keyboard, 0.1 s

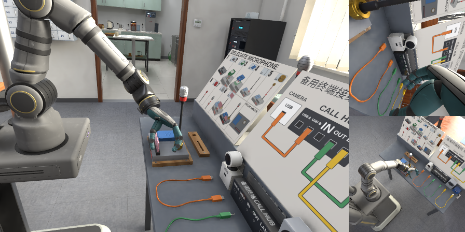R -4 331 502, -4 76 -65, 99 -4 -11, 50, tips 12 8 105, 20 71 106, 6 70 105. Base. Camera 1266, 3 42 91, 100 -8 0

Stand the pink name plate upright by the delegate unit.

> r1 s4
